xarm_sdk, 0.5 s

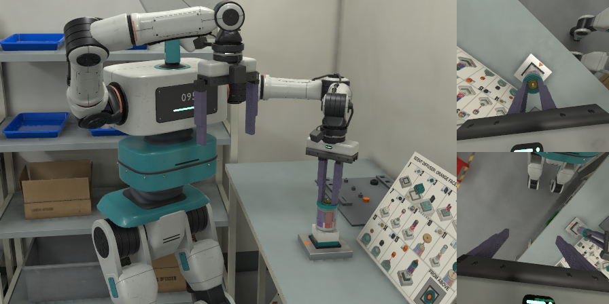R 431 -93 1166, 0 0 -100, 0 100 0, 128. L 458 240 933, 0 0 -100, -95 -32 0, 27. Base. Camera 1350 -830 1514, -74 60 -31, 62 78 1
right.set_servo_cartesian([430.5, -92.6, 1165.7, -180.0, 0.0, 180.0])
right.set_gripper_position(850)
left.set_servo_cartesian([458.0, 240.2, 933.0, 179.8, 0.0, -71.2])
left.set_gripper_position(179)
base.move(0.0, 0.0, 0.0)

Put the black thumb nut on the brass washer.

right.set_servo_cartesian([430.7, -92.5, 1165.7, -180.0, 0.0, 180.0])
left.set_servo_cartesian([452.9, 252.8, 982.8, 179.8, -0.1, -72.3])
left.set_gripper_position(265)
